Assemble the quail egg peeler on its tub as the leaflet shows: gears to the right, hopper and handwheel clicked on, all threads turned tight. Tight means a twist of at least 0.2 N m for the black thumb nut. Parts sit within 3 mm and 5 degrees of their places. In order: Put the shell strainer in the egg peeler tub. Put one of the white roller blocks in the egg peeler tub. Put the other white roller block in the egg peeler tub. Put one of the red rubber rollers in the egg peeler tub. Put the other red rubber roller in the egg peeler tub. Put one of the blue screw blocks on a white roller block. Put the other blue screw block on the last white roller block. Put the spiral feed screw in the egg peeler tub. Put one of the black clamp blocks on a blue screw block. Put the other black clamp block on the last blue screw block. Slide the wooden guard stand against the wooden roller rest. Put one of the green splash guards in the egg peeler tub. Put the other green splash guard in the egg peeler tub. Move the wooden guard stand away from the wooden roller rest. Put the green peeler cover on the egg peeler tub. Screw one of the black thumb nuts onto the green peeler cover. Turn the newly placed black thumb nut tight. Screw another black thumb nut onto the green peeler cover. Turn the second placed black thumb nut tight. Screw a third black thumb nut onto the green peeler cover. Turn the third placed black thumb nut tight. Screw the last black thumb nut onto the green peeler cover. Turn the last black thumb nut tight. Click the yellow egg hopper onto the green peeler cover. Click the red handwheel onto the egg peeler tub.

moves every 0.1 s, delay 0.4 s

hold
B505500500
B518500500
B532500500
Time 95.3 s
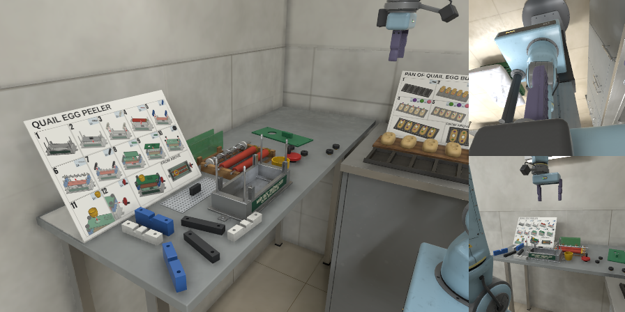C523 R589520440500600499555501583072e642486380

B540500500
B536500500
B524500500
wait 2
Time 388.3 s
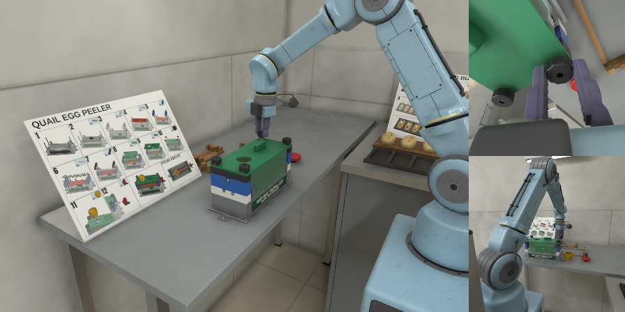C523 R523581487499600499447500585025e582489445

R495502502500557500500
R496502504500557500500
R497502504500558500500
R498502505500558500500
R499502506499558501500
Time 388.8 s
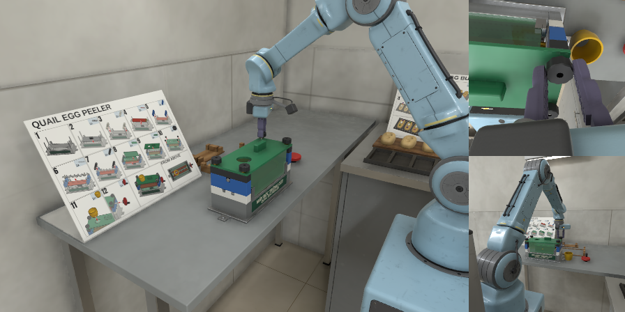C523 R520581486500600500537500593025e575490440

R500502506499558501500
R502502506500558501500
R503502505500557500500e490504494
R504502505500557501500e490504494
R505502504500558501500
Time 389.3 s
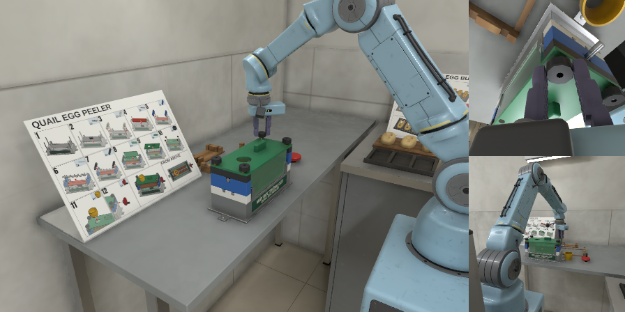C523 R518581489500600500599500511025e568492435

R506502503500557500500
R507502501500557500500
R507502500500558501500
R507502499500558501500
R507502498500557500500
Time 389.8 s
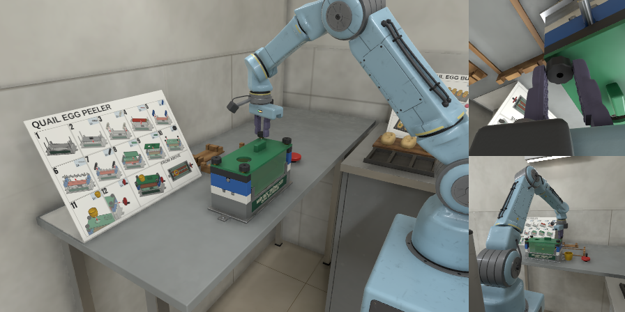C523 R520581492500600500556500417025e561494431

R506502496500558500500
R505502495500556500500
R504502496500538500500
R502502498500515500500
hold
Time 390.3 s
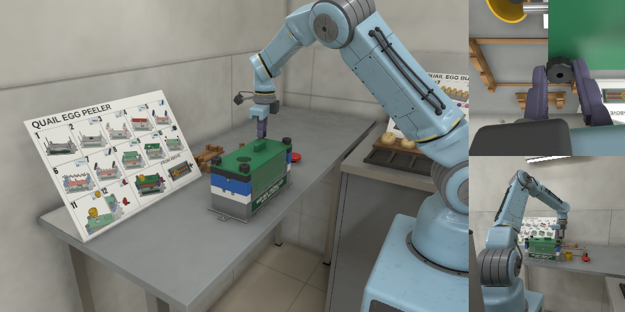C523 R523581492500600500453500412025e554497424

hold
R500500500500500500500
hold
hold
hold
